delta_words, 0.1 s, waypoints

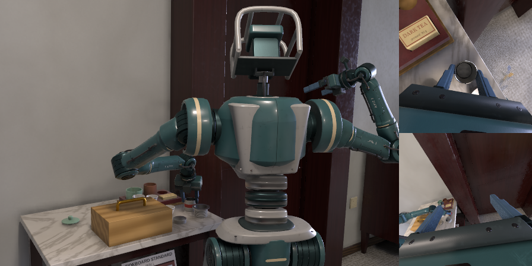R 466 45 1532, -61 35 72, 78 10 62, 110. L -31 531 1618, 7 91 41, 98 0 -17, 49. Base. Camera 582, 0 14 99, 100 -2 0

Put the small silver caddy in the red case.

R up 1 L down 2 tipaway 0 close 6 B500500500
